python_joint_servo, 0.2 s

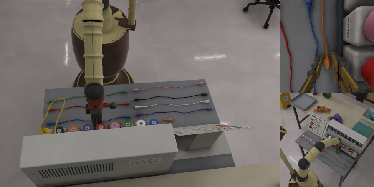R joints -10 18 50 65 0 44 86, 659 109 742, 5 0 -100, 97 24 5, 27. Torso joints 87. Base. Camera 1243 291 1904, -57 1 -82, -10 99 8
arm.servo_j([-0.174, 0.308, 0.881, 1.138, -0.008, 0.762, 1.509])
arm.gripper.move(0.027)
torso.move(0.087)
base.move(0.000, 0.000, 0.000)

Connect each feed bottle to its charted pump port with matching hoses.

arm.gripper.move(0.000)
